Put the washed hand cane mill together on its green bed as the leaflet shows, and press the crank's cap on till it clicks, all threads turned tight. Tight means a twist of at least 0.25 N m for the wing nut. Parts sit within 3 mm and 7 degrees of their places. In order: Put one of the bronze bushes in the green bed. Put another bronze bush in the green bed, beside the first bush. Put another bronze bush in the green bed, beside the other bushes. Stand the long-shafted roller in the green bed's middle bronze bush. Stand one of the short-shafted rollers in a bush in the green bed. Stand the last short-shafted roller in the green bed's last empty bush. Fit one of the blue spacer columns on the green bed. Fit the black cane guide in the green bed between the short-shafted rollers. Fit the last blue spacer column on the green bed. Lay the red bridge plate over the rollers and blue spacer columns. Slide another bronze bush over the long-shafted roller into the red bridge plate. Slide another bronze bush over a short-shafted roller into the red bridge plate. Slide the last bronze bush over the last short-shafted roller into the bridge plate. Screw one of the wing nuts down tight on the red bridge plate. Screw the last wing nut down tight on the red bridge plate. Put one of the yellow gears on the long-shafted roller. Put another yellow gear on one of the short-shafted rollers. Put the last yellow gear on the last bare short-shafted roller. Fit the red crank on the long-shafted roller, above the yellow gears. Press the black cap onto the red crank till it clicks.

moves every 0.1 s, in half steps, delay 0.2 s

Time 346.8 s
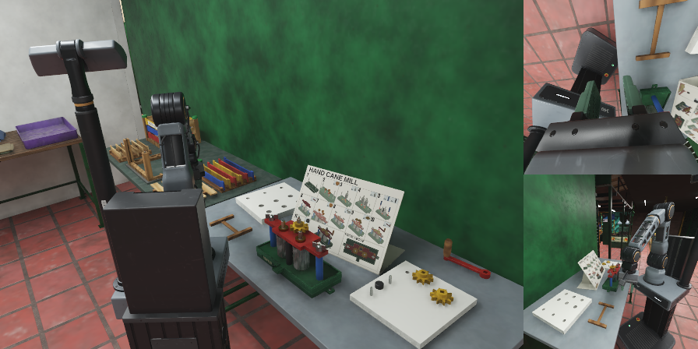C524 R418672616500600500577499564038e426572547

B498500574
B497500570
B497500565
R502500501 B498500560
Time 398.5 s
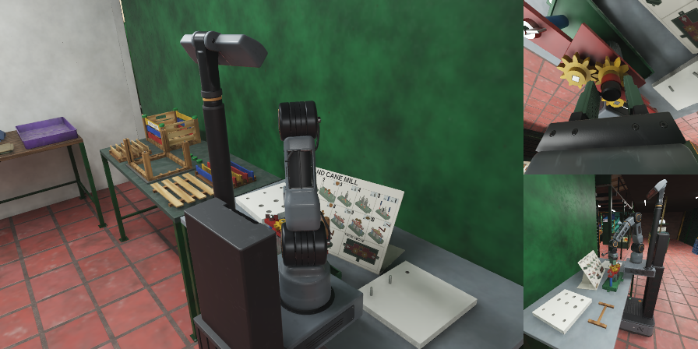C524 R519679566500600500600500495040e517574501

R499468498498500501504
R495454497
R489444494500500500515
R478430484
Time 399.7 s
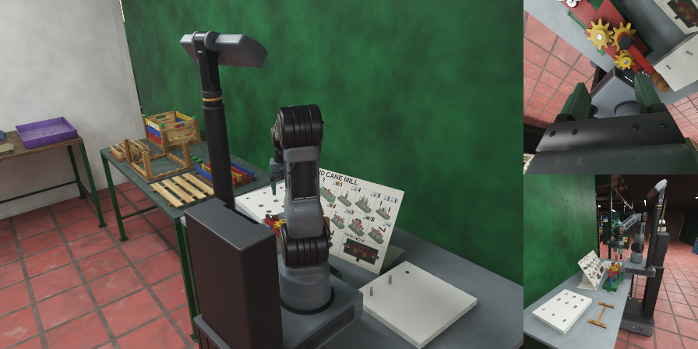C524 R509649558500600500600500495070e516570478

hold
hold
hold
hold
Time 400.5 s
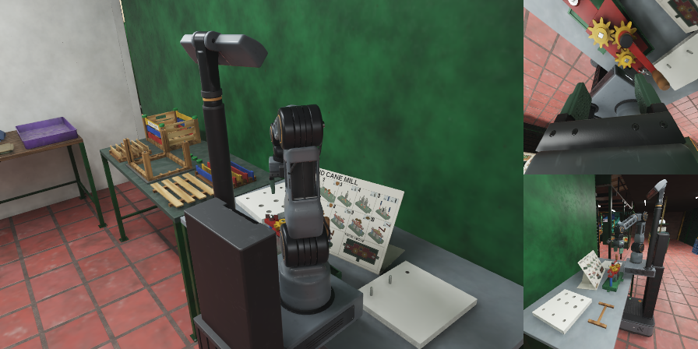C524 R509648558500600500600500495070e516570478

done
